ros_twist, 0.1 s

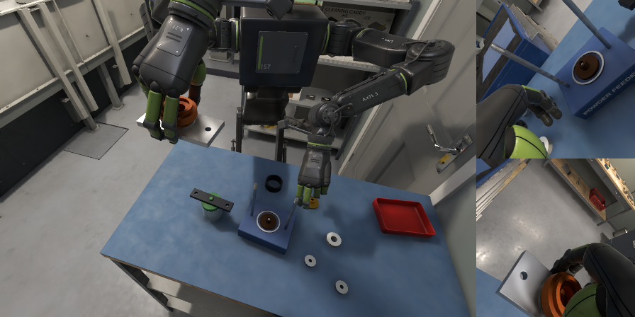R 620 -241 409, -7 -15 -99, 92 -39 -1, 53, tips 15 12 124, 24 80 125, 6 80 125, -10 43 56, -22 42 51. L 543 52 96, 7 17 -98, -92 39 0, 55, tips 15 -12 124, 24 -82 125, 6 -82 126, -10 -40 66, -22 -39 60. Base. Camera 908 -154 639, -67 2 -74, 0 100 2

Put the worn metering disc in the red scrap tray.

right_twist: {linear: {x: 0.005, y: -0.006, z: -0.004}, angular: {x: 0.00, y: 0.00, z: 0.00}}
right_gripper: {position: 0.038}
right_thumb: {thumb_x: 0.000, thumb_y: 0.000, thumb_z: 0.000}
right_index: {index_x: 0.000, index_y: 0.000, index_z: 0.000}
right_middle: {middle_x: 0.000, middle_y: 0.000, middle_z: 0.000}
right_ring: {ring_x: 0.000, ring_y: 0.000, ring_z: 0.000}
right_little: {little_x: 0.000, little_y: 0.000, little_z: 0.000}
left_twist: {linear: {x: 0.027, y: -0.236, z: 0.001}, angular: {x: 0.00, y: 0.00, z: 0.00}}
left_gripper: {position: 0.056}
left_thumb: {thumb_x: 0.000, thumb_y: 0.000, thumb_z: 0.000}
left_index: {index_x: 0.000, index_y: 0.000, index_z: 0.000}
left_middle: {middle_x: 0.000, middle_y: 0.000, middle_z: 0.000}
left_ring: {ring_x: 0.000, ring_y: 0.000, ring_z: 0.000}
left_little: {little_x: 0.000, little_y: 0.000, little_z: 0.000}
cmd_vel: {linear: {x: 0.000, y: 0.000}, angular: {z: 0.00}}
